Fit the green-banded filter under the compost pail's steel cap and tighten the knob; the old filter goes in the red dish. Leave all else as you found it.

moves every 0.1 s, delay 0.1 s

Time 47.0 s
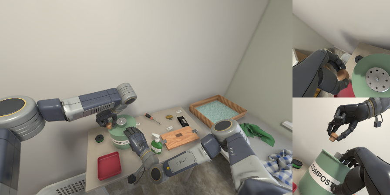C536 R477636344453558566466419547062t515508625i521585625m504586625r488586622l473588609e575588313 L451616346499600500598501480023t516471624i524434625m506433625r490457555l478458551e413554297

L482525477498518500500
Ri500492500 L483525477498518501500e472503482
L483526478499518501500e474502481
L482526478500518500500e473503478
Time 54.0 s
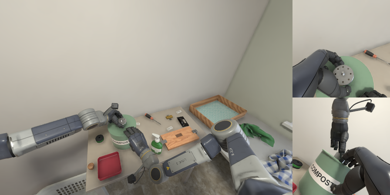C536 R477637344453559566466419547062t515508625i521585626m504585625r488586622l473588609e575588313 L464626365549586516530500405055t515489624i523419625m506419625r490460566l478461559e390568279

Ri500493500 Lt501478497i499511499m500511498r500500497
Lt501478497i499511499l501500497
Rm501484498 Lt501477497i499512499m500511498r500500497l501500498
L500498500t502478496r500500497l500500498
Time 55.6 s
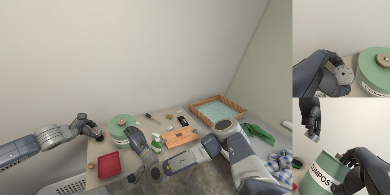C536 R477636344453559566465419547062t515508625i521585625m504585625r488586622l473588609e575587313 L431629344544586527552500414051t515487624i524421625m507421625r490458556l478459551e374569247

L483549489499493500500e502541482
L487548491500494500500e506541484
L492543494500496501500e508537488
L495537496500497501500e508530492
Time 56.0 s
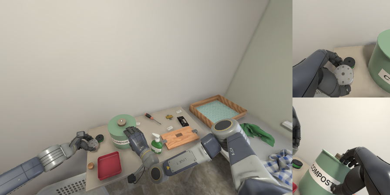C536 R477636344453559566465419547062t515508625i521585625m504585625r488586622l473588609e575587313 L425648341542586530559500419051t515487624i524421625m507421625r490458556l478459551e375584242

Ri500493501 L498530498e508523496
L500523499e506516498
L500512500e504509499
L500504500e501503500
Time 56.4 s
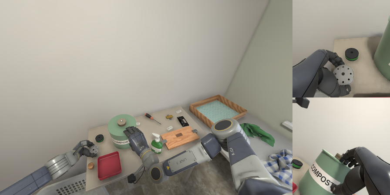C536 R477636344453559566465419547062t515508625i521585626m504585625r488586622l473588609e575587313 L424660340541586531560500420051t515487624i524421625m507421625r490458556l478459551e379595239

hold
Ri500493500
Lt501483498i499509499m499508498
L500500500500502500500t500494500i500503500m500503500
Ri500493499 L500500500500503500500t500501500i500499500m500499500
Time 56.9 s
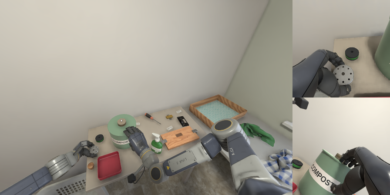C536 R477636344453559566465419547062t515508625i521586626m504586625r488586622l473588609e575587313 L424660340541586531560500420051t515487624i524421625m507421625r490458556l478459551e379595239

L500500500500503500500t500502500i500498500m500498500
L500498501500503500500t500503500i500497500m500496500
Ri500493500 L500489500t500504500i500496500m500496500
L502477501500501499500t500502500i500497500m500498500r500501502l500501501
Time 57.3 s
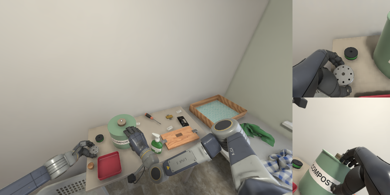C536 R477636344453559566465419547062t515508625i521585625m504586625r488586622l473588609e575587313 L424659340542586529556500417056t515490624i524419625m506418625r490458556l478459551e378592240

L506464504502502497500t499500500i500499500r500500503l500501503e492473504
L512457507503503495500t500499500r500501503e493470507
R501510499 L520456511505505491500r500501507l501501506e495474508
Rm500484499 L526459516507506488500t500499500l501501504e498480512
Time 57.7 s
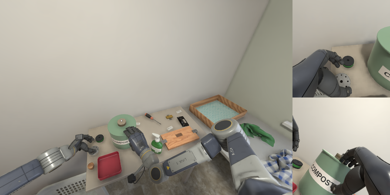C536 R477636344453559566465419547062t515508625i521585625m504586625r488586622l473588609e575588313 L428643342548582530553500415060t515491624i524416625m507416625r490459559l478460554e375579242

L529461518506507489500l500500503e500481517
Ri500492500 L531463519505507491500r500500502l500500502e502478523
Rm501484498 L534465521502507496500e506473533
L537468523500508502500e511469542
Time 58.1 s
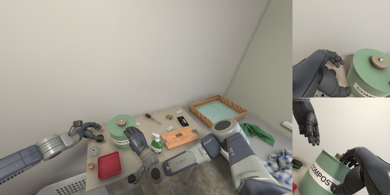C536 R477636344453559566465419547062t515508625i521586625m504586626r488586622l473588609e575588313 L439628349562572531545500411059t515491624i524416625m507416625r490459565l478460558e375573249

L539473524497507509500r500500501l501500501e519462548
L539477524495506513500e528457551
L537484522495506515500e534461548
L531492518495505515500
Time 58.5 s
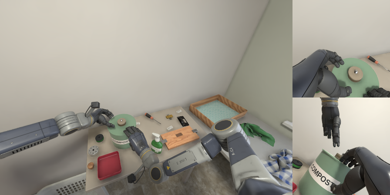C536 R477635344453558566466419547062t515508625i521586625m504586626r488586622l473588609e575587313 L455615359557580521535500406059t515491624i524416625m507416625r490459566l479461559e383555269

L520505511496503510500
Ri500491500m500483497 L509514505498501505500
L502512501
L500505500
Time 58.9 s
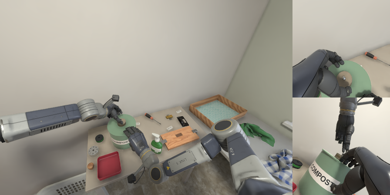C536 R477636344453558566466419547062t515508625i521586625m504586625r488586622l473588609e575587313 L464618364544589514530499405059t515491624i524416625m507416625r490459566l479461559e393551282

hold
hold
L500506500
L500513500e500507502
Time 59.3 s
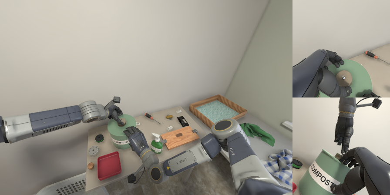C536 R477636344453558566466419547062t515508625i521585625m504586625r488586622l473588609e575587313 L464618365544589514531500405059t515491624i524416625m507416625r490459566l479461559e393551282

L500515501e501508503
Rm500484497 L500514501t500496500i499504500m500504500e500509502
Ri499492500 L500509500t500488500i499512500m500512500e499508501
Lt500493500i500508500m500508500e499503500
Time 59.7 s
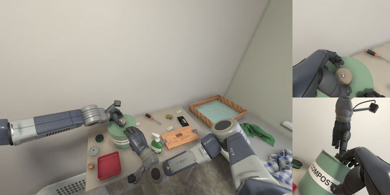C536 R477636344453558566466419547062t515508625i521585625m504585625r488586622l473588609e575587313 L464624365544589514531500405058t515490624i524417625m507417625r490459566l479461559e394555283

L499501500t500495500i500502500m500502500r500500499
L500501500t500489498i500502499m500503498r500500497l500500498
Lt501482497i499506499m499507498
Li499507499r500500497l500500497
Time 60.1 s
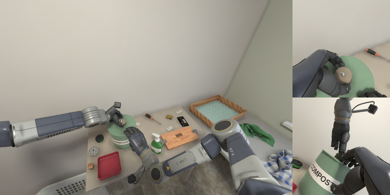C536 R477636344453558566466419547062t515508625i521585625m504586625r488586622l473588609e575588313 L464626365544589514531500405044t515483624i524424625m507423625r490459564l479460558e393556283

Lt501483497i499509499m500510498r500500497
Lr500500497l501499498
Ri500492500 Lm500509498r500500497l501499498
Lt501482497r500500497l500499498
